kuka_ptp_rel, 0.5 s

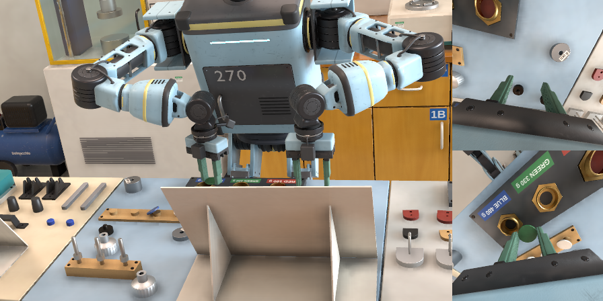R joints 105 25 -104 120 -103 79 -61, 355 -66 68, -1 0 -100, 39 92 -1, 37. L joints 108 50 -97 113 -96 81 -117, 447 229 111, 0 -1 -100, 0 100 -1, 58. Torso joints 448. Base. Camera 1873 501 862, -87 -29 -41, -27 96 -12

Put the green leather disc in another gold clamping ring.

R: PTP_REL {A1 -1.64, A2 -11.48, A3 1.66, A4 -3.88, A5 0.14, A6 2.19, A7 7.46}
R: GRIP(32.9)
L: PTP_REL {A1 0.01, A2 -0.08, A3 0.00, A4 -0.03, A5 0.00, A6 0.03, A7 0.05}
